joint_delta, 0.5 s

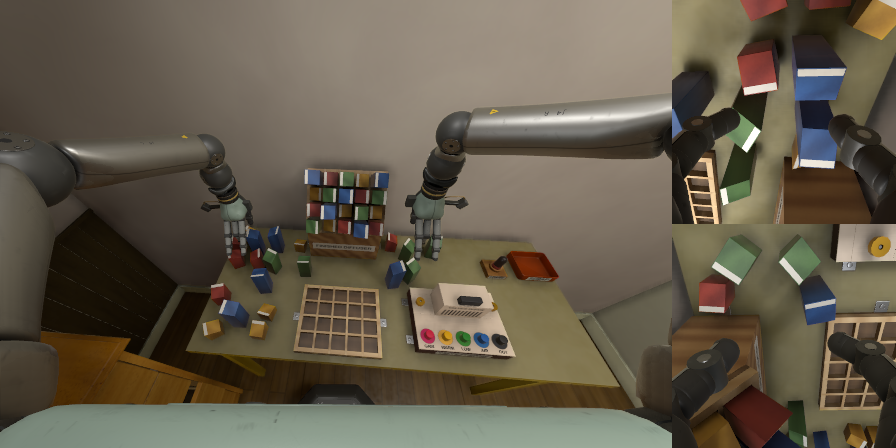R joints 114 35 -126 97 -66 17 -30, 561 -236 253, 0 0 -100, -100 1 0, 60, tips 0 -40 145, 23 102 129, 0 38 146, -23 102 129. L joints 100 35 -125 73 -63 18 -52, 624 310 174, 0 -5 -100, 100 -2 0, 60, tips 0 40 145, 23 -101 131, 0 -38 146, -23 -101 131. Torso joints 847. Base. Camera 135 1 766, 66 0 -75, 1 -100 0

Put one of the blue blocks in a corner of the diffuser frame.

R423484501408524479230501t500500500i500500500m500500500r500500500 L474465496431505508518500t500500500i500498499m500499499r500498499 B500500500
